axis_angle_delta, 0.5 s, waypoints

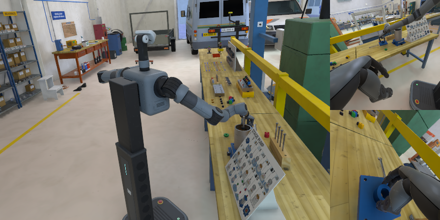R 699 -295 83, 0 0 -100, 100 3 0, 42, tips 16 17 124, 26 75 125, 6 76 125, -13 42 57. L 336 380 283, -33 -27 -90, -65 76 1, 15, tips 17 -24 124, 25 -69 125, 6 -44 75, -13 -40 67. Base. Camera -718 -1245 933, 54 75 -38, 79 -61 -7

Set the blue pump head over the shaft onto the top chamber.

right position: -0.2 0.3 0.8; rotation: -0.11 -0.41 0.91 0.8; gripper: 2.8; thumb: 0.4 3.7 -1.2; index: -0.2 -2.1 -0.5; middle: 0.0 -2.0 -0.7; ring: 0.0 0.0 0.1
left position: -0.2 0.1 0.0; rotation: 0.63 -0.53 0.57 0.2; gripper: 1.6; thumb: 0.0 0.0 0.0; index: 0.0 0.0 0.0; middle: 0.0 0.0 0.0; ring: 0.0 0.0 0.0
base: 0.0 0.0 0.0
